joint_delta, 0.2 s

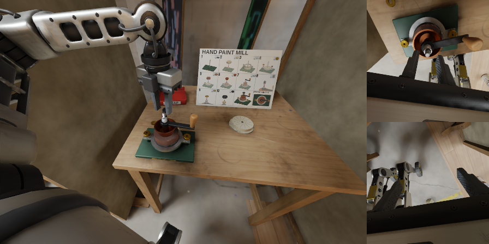R joints 18 130 -22 131 121 -66 20, 269 -380 155, 0 0 -100, 0 -100 0, 110. L joints 118 57 -101 117 -71 95 54, 373 225 188, 0 0 -100, -9 -100 0, 34. Torso joints 373. Base. Head 25 42. Camera 116 35 413, 67 31 -67, 42 -91 0

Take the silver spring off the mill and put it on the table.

L497501499500497497499500 B500500500 E500500
